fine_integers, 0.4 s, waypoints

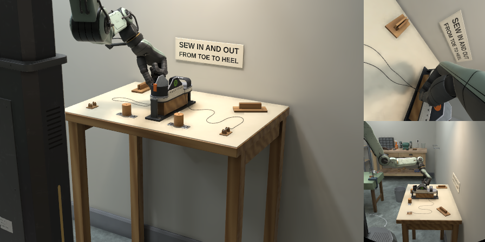R 584 111 885, -28 -41 -87, 95 -22 -20, 0, tips 18 47 149, 22 62 150, 8 53 82, -13 49 73. Base. Camera -889 -977 1380, 79 52 -33, 55 -83 1
58394,11127,88501,22351,18641,-7392,0,1800,4728,14893,2234,6223,15035,817,5260,8159,-1344,4947,7323,0,0,0

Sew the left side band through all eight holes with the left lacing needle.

58507,9782,88705,22112,18310,-7625,0,1965,5414,14691,2328,5580,14830,819,5260,8170,-1343,4945,7333,0,0,0
